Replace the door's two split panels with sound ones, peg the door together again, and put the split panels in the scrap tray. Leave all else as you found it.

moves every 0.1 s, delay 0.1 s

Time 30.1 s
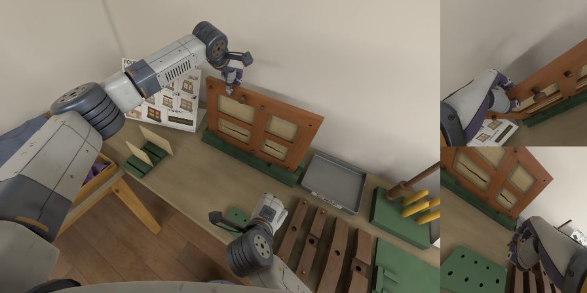C551 R534642303516595525553470579002t518534607i519557609m506545563r490542556l478542551e572632220 L511594395500600500444500417018t513466625i522433628m502433629r490460566l478461559e435560322 E504550

R495533493483500511500e499500500
R496530496485500510500e502500503
R499525499489500507500
R500519500494500504500
R500513500
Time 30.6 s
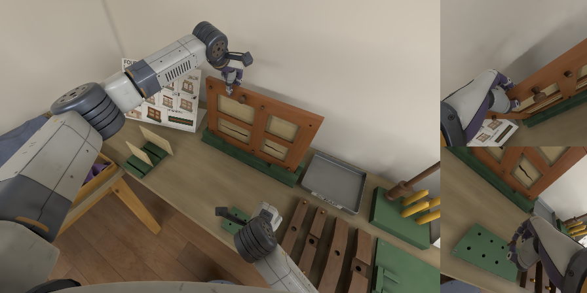C551 R531657300501600501555499583002t518534607i519557609m506545563r490542556l478542551e571632219 L511594395500600500444500417018t513466625i522433628m502433629r490460566l478461559e435560322 E504550

R500507500
hold
hold
hold
R500503500500500498500
R500507500501500496500
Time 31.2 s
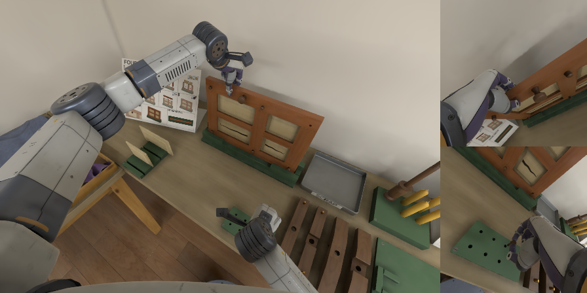C551 R531659299500600500555499583002t518534607i519557609m506545563r490542556l478542551e571632218 L511594395500600500444500417018t513466625i522433628m502433629r490460566l478461559e435560322 E504550

R500508501502500495500
R500508501503500495500
R500509500
R500510500
R501508500
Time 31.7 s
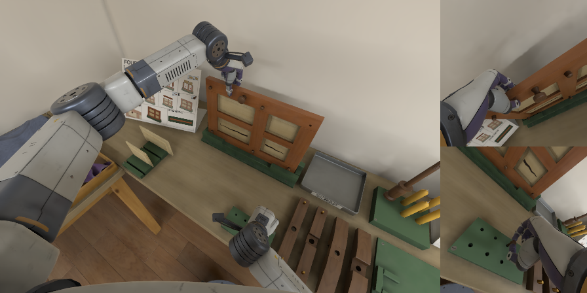C551 R532664300507600503555493583002t518534607i519557609m506545563r490542556l478542551e571632218 L511594395500600500444500417018t513466625i522433628m502433629r490460566l478461559e435560322 E504550

R500506500
R500503500
hold
hold
R500503500t501511494i502490494
R500505500t500499500i500499500
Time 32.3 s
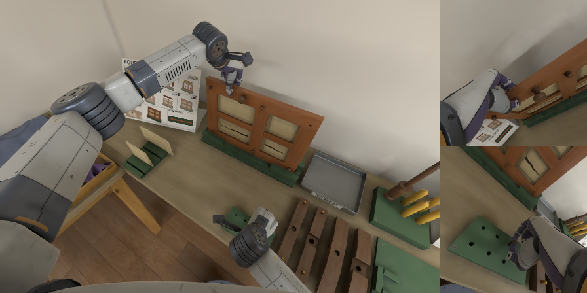C551 R532666300507600503555493583002t518534607i519557609m506545563r490542556l478542551e572632217 L511594395500600500444500417018t513466625i522433628m502433629r490460566l478461559e435560322 E504550

R500505500t500498500i500502500
R500501501t500495501i499504500
R500496500t500492500i499510499m500499503r500499502l500499501
R500488501500500499500m500499507r500497503l501497503
R500477501503500497500t500499499i500505499m500498507r500499506l500499504e500501505
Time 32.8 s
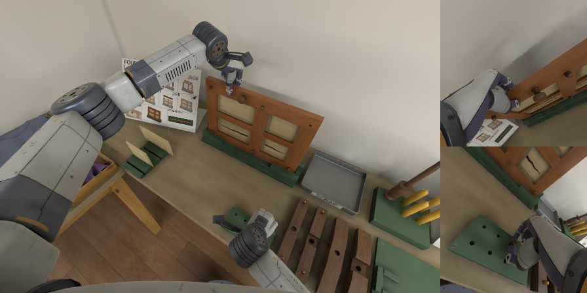C551 R532667300507600503555493583009t518529607i518562609m506545563r490542556l478542551e572632217 L511594395500600500444500417018t513466625i522433628m502433629r490460566l478461559e435560322 E504550

R498468503507500496500i500500499m500499507r500499504l500499503e499501507
R497462508511500493500i500499500m500500505r500500503l500499506e497502510
R496460514515500491500r500500502e494503515
R495461519517499489500m500501502r500500502
R494462522517499489500r500500502
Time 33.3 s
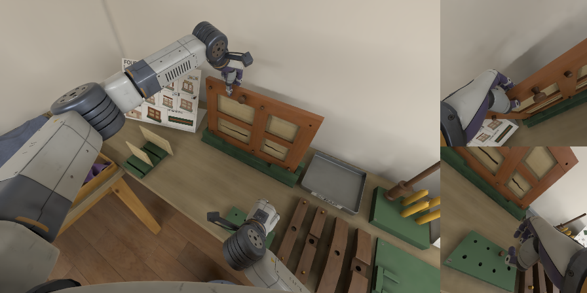C551 R531650303516597518554476581012t518528606i517566608m506543573r490540562l478539558e570633221 L511594395500600500444500417018t513466625i522433628m502433629r490460566l478461559e435560322 E504550

R494463524517500489500r500500502
R494465525517500489500r500500502
R494466527517499489500e497500528
R495467528517499489500e499498530
R496468530518499489500e500497531
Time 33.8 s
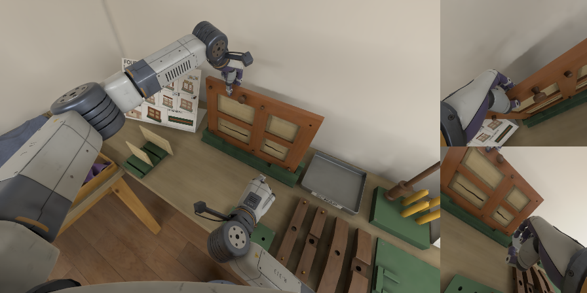C551 R529631316534583545545444569012t518528606i517566608m506544574r490540565l478539559e567634233 L511594395500600500444500417018t513466625i522433628m502433629r490460566l478461559e435560322 E504550

R497471532518500489500e500496530
R498473534517500489500e502495530
R498474535517499489500e503494531
R499476536517499489500e505493531
R500478537517499490500e506491531
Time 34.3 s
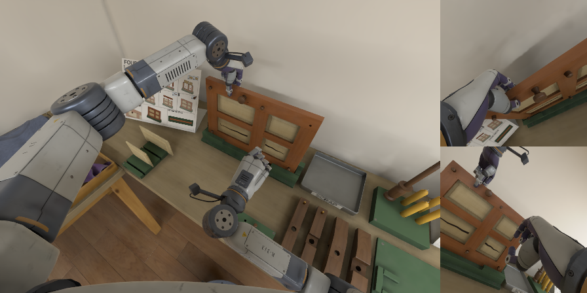C551 R528615333547557567531418548012t518528606i517566608m506544574r490540565l478539559e567632249 L511594395500600500444500417018t513466625i522433628m502433629r490460566l478461559e435560322 E504550

R502479539517499490500
R503480539517499489500
R504482540517499489500
R505484541517499489500
R508486541517499489500
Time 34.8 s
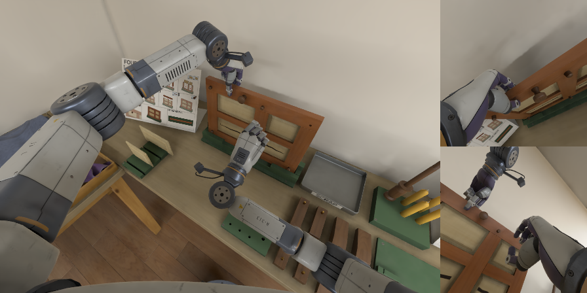C551 R529603353554525580513403521012t518528606i517566608m506544574r490540565l478539559e569626264 L511594395500600500444500417018t513466625i522433628m502433629r490460566l478461559e435560322 E504550

R511489540516499490500
R513494534513500492500
R513497527509500495500
R512499521
R512500518501499499500
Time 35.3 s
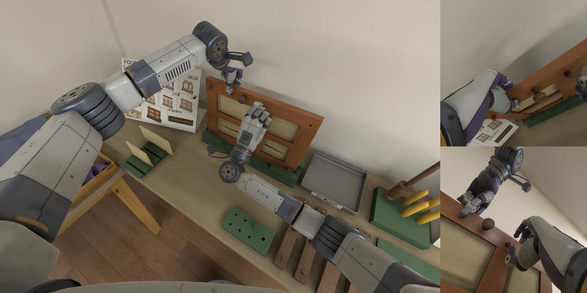C551 R534597371556496583498400497012t518528606i517566608m506544574r490540565l478539559e571619277 L511594395500600500444500417018t513466625i522433628m502433629r490460566l478461559e435560322 E504550

R509500514
R506501509
hold
R502500502 Lt497494498
Rt500499502 Lt497491497
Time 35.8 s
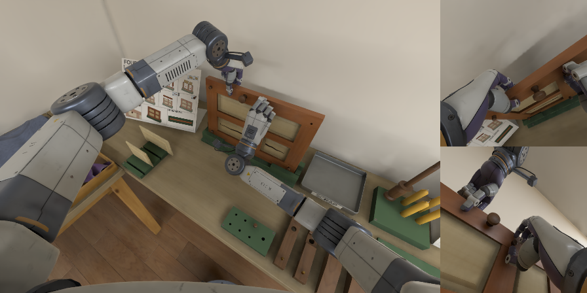C551 R538597377555495583497400496011t517529605i517566608m506544574r490540565l478539559e572617280 L511594395500600500444501417018t514465625i522431628m502432629r490460566l478461559e435560322 E504550

Lt498488496
Lt500484494
Rt500504502i500495500 Lt500482494
Rt500504501 Lt500480493
Ri500495500
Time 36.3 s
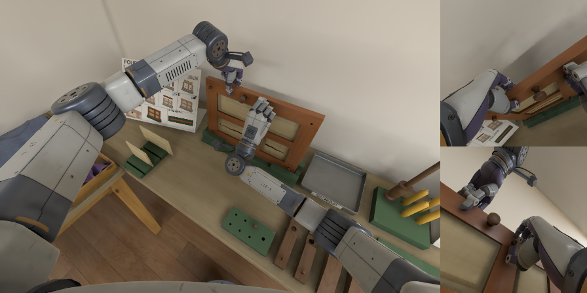C551 R538597377555495583497400496009t517530606i518564608m506544574r490540565l478539559e572617279 L511594395500600500444501417019t512466625i522433628m502433629r490460566l478461559e435560322 E504550

Ri501495500
Ri501495500
Rt501498501i501495500
Rt501501500i501497498
Rt501509496i501491494m500500497r500501498l501501498
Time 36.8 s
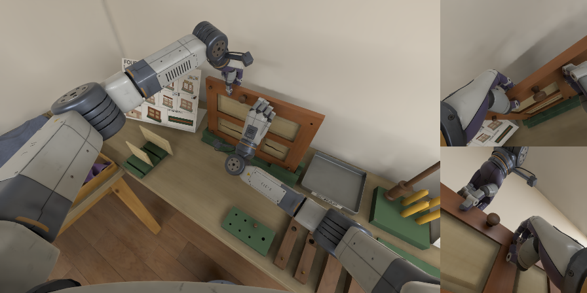C551 R538597377555495583497400496003t517532605i519558608m506544574r490540565l478539559e572617280 L511594395500600501444501417018t512466625i522433628m502433629r490460566l478461559e435560322 E504550

Rt502516492i503485489r500500497
Rt502516492i503483489m500500497l501501497
R500500500t502518491i504481488m500500497r500500497
R498500497501501499500m500500497r500500497l500500498
R496500494502501499500m500500497r500500497l500500498
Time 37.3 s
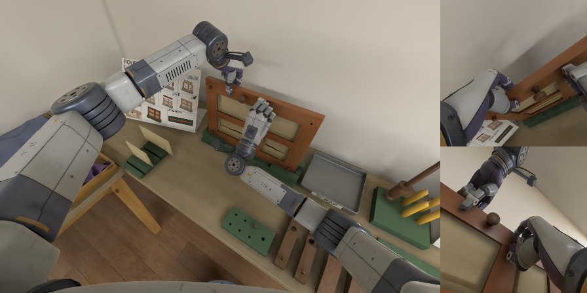C551 R538597377555495583497400496001t518534605i519558608m507544570r490540562l479540556e572617279 L511594395500600500445500417018t512466625i522433628m502433629r490460566l478461559e435560322 E504550

R495500494503500499500m500500497r500500497l500500498
R496500494503500498500e501498501 Lt499490498
R497500495t502518489m500500497r500501497l500501498e502498502 Lt500485497
R497500496501500499500 Lt502478494
R497500496m500500497l500501498 Lt504471492
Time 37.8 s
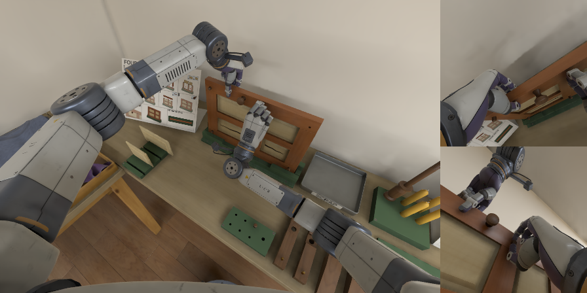C551 R536597374555490583494400492001t517534606i519557609m507544565r491541558l479541553e571617280 L511594395500600500444500417019t511472626i522438627m503437627r490460566l478461559e435560322 E504550

R497499496m500501498r499501499
R497499496 Lt504470491
R497500496
R496500495i504482486r500502499
R496500494
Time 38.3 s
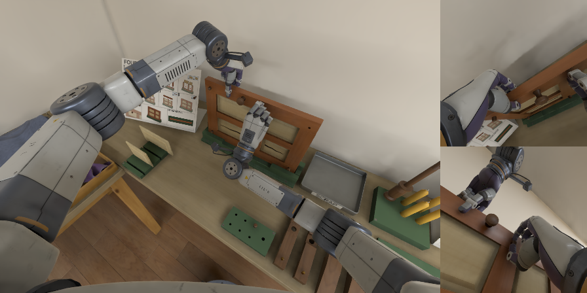C551 R536597374556490583494401492002t518534607i519557609m507545563r490542556l478541551e572617279 L511594394500600500444500417019t511471627i522438627m503437627r490460566l478461559e435560322 E504550

R495500494
R495500494
R495500494
R495500494
R495500494
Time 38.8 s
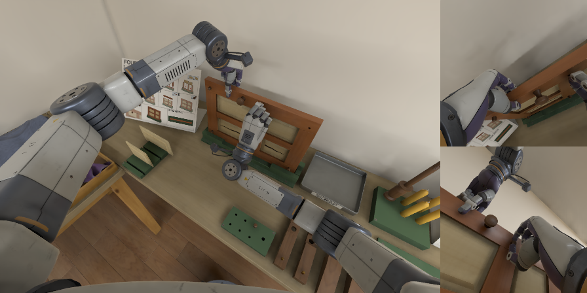C551 R535597372556490583494401492002t518534607i518557609m507545563r490543556l478541551e572617279 L511594394500600500444500417019t512471627i522437627m503437627r490460566l478461559e435560322 E504550

R496500495
R496500495
R497500496
R496500495
R494500490
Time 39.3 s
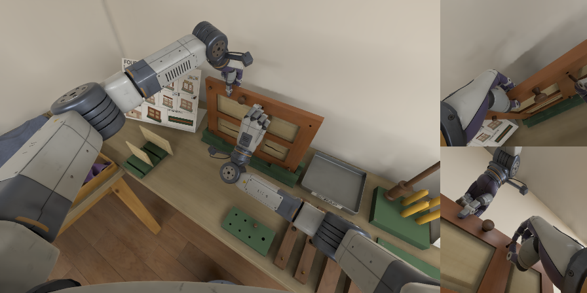C551 R533597370555490583494401492002t518534607i518557609m507545563r490543556l478541551e571618278 L511594395500600500444500417018t512468626i522435628m503435628r490460566l478461559e435560322 E504550

R490500484498500502500
R487502477493500505500
R485504471488500508500
R486507468485500510500
R488510467483500511500
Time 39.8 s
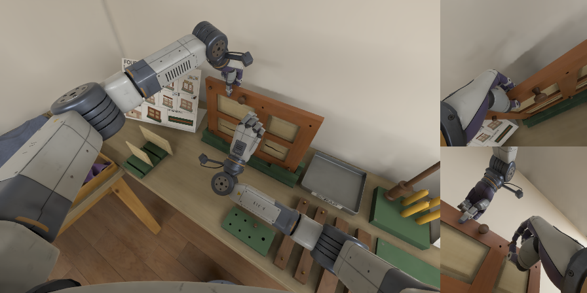C551 R527598359555504583502400503002t518534607i518557609m507545563r490543556l478541551e570622272 L511594395500600500444500417018t512468626i522435628m503435628r490460566l478461559e435560322 E504550

R491513467483500511500
R493515467483500511500
R494517468483501511500e491511475
R495518470483501511500
R497520471483500511500
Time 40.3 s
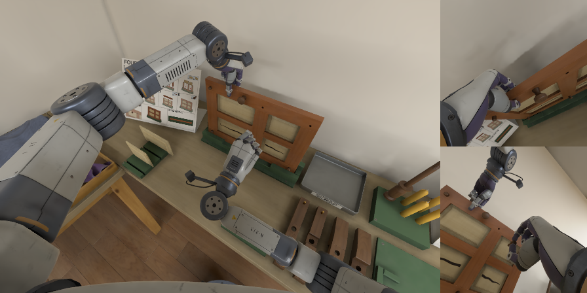C551 R523607342551539577521408532002t518534607i518557609m507545563r490543556l478541551e565629258 L511594395500600500444500417018t512468626i522435628m503435628r490460566l478461559e435560322 E504550

R499522472483500511500
R500524473483500511500
R500525474483501512500
R500525475483501512500
R501526476483500511500
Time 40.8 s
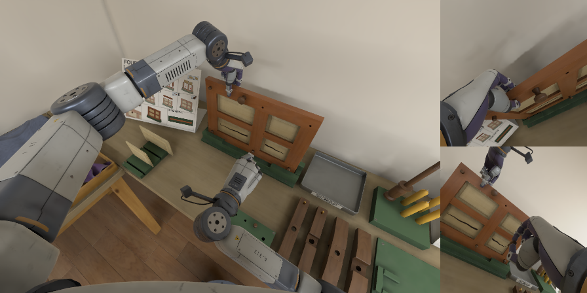C551 R522620327540569560539428557002t518534607i518557609m507545563r490543556l478541551e561633245 L511594395500600500444500417018t512468626i522435628m503435628r490460566l478461559e435560322 E504550

R503527477483500511500e500502478
R503528477483500511500
R503528478483500511500
R503529479483500511500t501519487
R503530481483500512500
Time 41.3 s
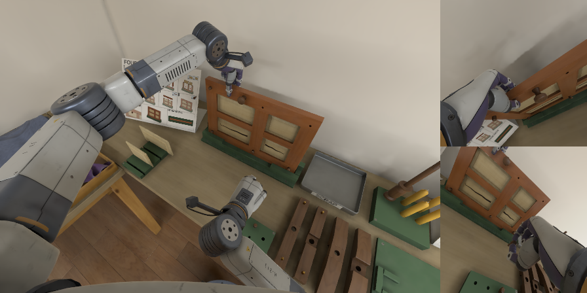C551 R522635315524590536550456575002t518534607i518557609m507545563r490543556l478541551e560634232 L511594395500600500444500417018t512468626i522434628m503435628r490460566l478461559e435560322 E504550

R503532482483500512500
R503533485483500511500e501500486
R502534488483500511500e501500491
R502531493485500509500e501499494
R501526497489500507500
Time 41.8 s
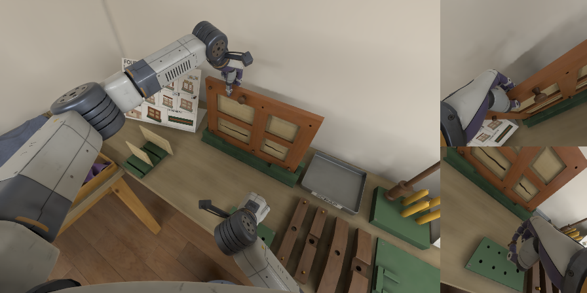C551 R523652306505600508555491583002t517534607i518557609m507545563r490543556l478541551e560634224 L511594395500600500444500417018t512468626i522434628m503435628r490460566l478461559e435560322 E504550

R501520499494500504500
R500514499
R500507500
hold
hold
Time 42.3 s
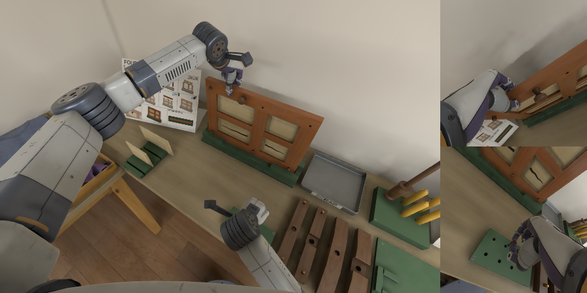C551 R523660305500600500555500583002t517534607i518557609m507545563r490543556l478541551e561634222 L511594395500600500444500417018t512468626i522434628m503435628r490460566l478461559e435560322 E504550

hold
R500503500501500498500
R500506500502500497500
R500508500503500496500
R500508501503500495500
R500509500
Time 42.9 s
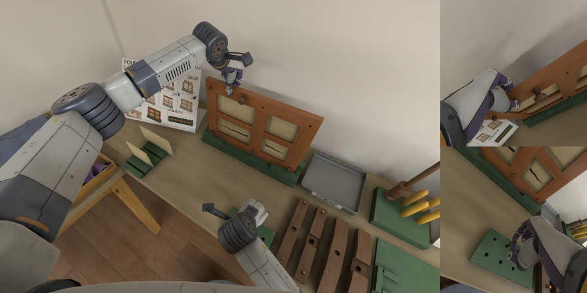C551 R523662305505600503555495583002t517534607i518557609m507545563r490543556l478541551e561634221 L511594395500600500444500417018t512468626i522434628m503435628r490460566l478461559e435560322 E504550

R500509500501500498500
R500508500
R500506500
hold
hold
